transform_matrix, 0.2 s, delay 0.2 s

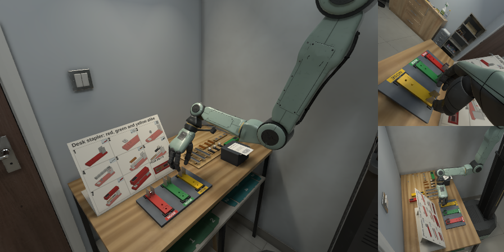R 524 151 863, 9 3 -100, -3 100 2, 37, tips 19 28 149, 31 84 150, 8 85 150, -13 48 79. Base. Camera -30 630 1383, 66 -63 -41, -70 -71 -2
matrix: -0.996 -0.028 0.087 0.524 -0.026 0.999 0.025 0.151 -0.088 0.023 -0.996 0.863; gripper: 0.037; thumb: 0.019 0.028 0.149; index: 0.031 0.084 0.150; middle: 0.008 0.085 0.150; ring: -0.013 0.048 0.079
base: 0.000 0.000 0.000

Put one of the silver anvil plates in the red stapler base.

matrix: -0.996 -0.029 0.085 0.524 -0.027 0.999 0.026 0.151 -0.086 0.024 -0.996 0.866; gripper: 0.040; thumb: 0.019 0.025 0.149; index: 0.030 0.088 0.151; middle: 0.008 0.082 0.149; ring: -0.013 0.048 0.080
